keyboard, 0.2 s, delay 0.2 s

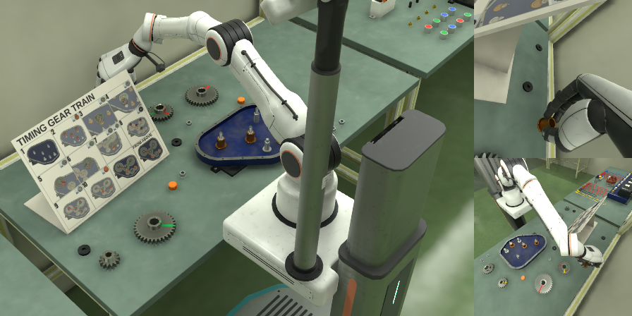R -395 1239 1679, -10 96 25, -93 0 -37, 15, tips 21 47 176, 34 82 178, 9 85 178, -14 58 82, -31 58 74. Base. Camera 1322, 0 67 74, 100 0 0

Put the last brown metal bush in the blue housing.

> d52 r16 w9 e5 x15 ring -1 2 0 little 0 1 -1
